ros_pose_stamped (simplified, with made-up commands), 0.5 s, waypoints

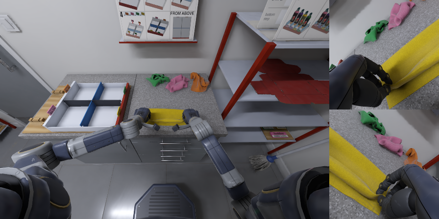R 499 -125 27, 25 1 -97, 97 7 25, 0, tips 16 45 121, 24 56 125, 2 51 123, -10 42 56, -22 42 51. L 508 104 27, 25 -3 -97, -96 13 -25, 0, tips 17 -47 122, 25 -57 125, 3 -50 123, -10 -43 56, -22 -42 51. Base. Head 0 52. Camera 108 0 635, 61 0 -79, 0 -100 0
right_pose: {position: {x: 0.4995, y: -0.1250, z: 0.0273}, orientation: {x: 0.676, y: 0.726, z: 0.091, w: 0.087}}
right_gripper: {position: 0.0000}
right_thumb: {thumb_x: 0.0164, thumb_y: 0.0455, thumb_z: 0.1213}
right_index: {index_x: 0.0242, index_y: 0.0559, index_z: 0.1246}
right_middle: {middle_x: 0.0016, middle_y: 0.0510, middle_z: 0.1226}
right_ring: {ring_x: -0.0104, ring_y: 0.0425, ring_z: 0.0560}
right_little: {little_x: -0.0218, little_y: 0.0420, little_z: 0.0510}
left_pose: {position: {x: 0.5079, y: 0.1037, z: 0.0266}, orientation: {x: -0.652, y: 0.748, z: -0.095, w: 0.083}}
left_gripper: {position: 0.0000}
left_thumb: {thumb_x: 0.0166, thumb_y: -0.0470, thumb_z: 0.1218}
left_index: {index_x: 0.0247, index_y: -0.0572, index_z: 0.1255}
left_middle: {middle_x: 0.0033, middle_y: -0.0499, middle_z: 0.1228}
left_ring: {ring_x: -0.0104, ring_y: -0.0431, ring_z: 0.0556}
left_little: {little_x: -0.0220, little_y: -0.0418, little_z: 0.0509}
base: {forward: 0.0000, left: 0.0000, turn_left: 0.000}
head: {pan: 0.000, tilt: 0.908}

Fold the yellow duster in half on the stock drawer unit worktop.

right_pose: {position: {x: 0.4919, y: -0.1260, z: 0.0259}, orientation: {x: 0.675, y: 0.725, z: 0.098, w: 0.096}}
right_thumb: {thumb_x: 0.0196, thumb_y: 0.0716, thumb_z: 0.1060}
right_index: {index_x: 0.0206, index_y: 0.0410, index_z: 0.1177}
right_middle: {middle_x: 0.0052, middle_y: 0.0397, middle_z: 0.1158}
right_ring: {ring_x: -0.0098, ring_y: 0.0417, ring_z: 0.0568}
right_little: {little_x: -0.0214, little_y: 0.0419, little_z: 0.0510}
left_pose: {position: {x: 0.5003, y: 0.1046, z: 0.0255}, orientation: {x: -0.648, y: 0.749, z: -0.102, w: 0.091}}
left_thumb: {thumb_x: 0.0206, thumb_y: -0.0748, thumb_z: 0.1056}
left_index: {index_x: 0.0203, index_y: -0.0393, index_z: 0.1171}
left_middle: {middle_x: 0.0049, middle_y: -0.0393, middle_z: 0.1159}
left_ring: {ring_x: -0.0106, ring_y: -0.0428, ring_z: 0.0556}
left_little: {little_x: -0.0216, little_y: -0.0417, little_z: 0.0509}
base: {forward: -0.0008, left: -0.0001, turn_left: 0.000}
